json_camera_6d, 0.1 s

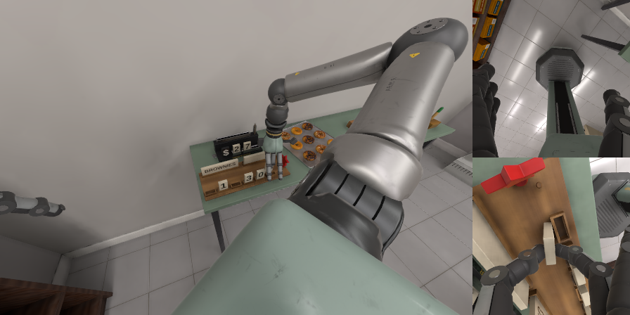R 142 27 688, 0 78 63, 10 62 -78, 5, tips 0 -14 144, 23 91 139, 0 9 144, -23 93 137. L -335 119 202, 0 69 72, 67 -54 51, 126, tips 0 76 145, 23 -74 147, 0 -74 147, -23 -74 147. Base. Head -48 46. Camera 578, 0 -69 -72
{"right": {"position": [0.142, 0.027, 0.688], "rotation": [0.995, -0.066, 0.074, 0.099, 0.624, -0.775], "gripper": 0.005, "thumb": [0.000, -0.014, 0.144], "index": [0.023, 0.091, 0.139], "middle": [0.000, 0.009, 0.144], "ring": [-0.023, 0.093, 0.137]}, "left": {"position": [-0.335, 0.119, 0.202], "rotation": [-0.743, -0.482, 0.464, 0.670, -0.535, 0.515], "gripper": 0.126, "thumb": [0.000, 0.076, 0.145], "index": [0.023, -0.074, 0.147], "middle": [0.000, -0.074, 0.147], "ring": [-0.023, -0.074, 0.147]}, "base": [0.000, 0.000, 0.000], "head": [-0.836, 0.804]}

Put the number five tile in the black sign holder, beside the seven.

{"right": {"position": [0.142, 0.024, 0.684], "rotation": [0.995, -0.065, 0.074, 0.099, 0.624, -0.775], "gripper": 0.000, "thumb": [0.000, 0.011, 0.130], "index": [0.023, 0.090, 0.140], "middle": [0.000, -0.026, 0.121], "ring": [-0.023, 0.086, 0.141]}, "left": {"position": [-0.336, 0.119, 0.202], "rotation": [-0.743, -0.483, 0.464, 0.670, -0.536, 0.514], "gripper": 0.126, "thumb": [0.000, 0.076, 0.145], "index": [0.023, -0.074, 0.147], "middle": [0.000, -0.074, 0.147], "ring": [-0.023, -0.074, 0.147]}, "base": [0.000, 0.000, 0.000], "head": [-0.834, 0.804]}
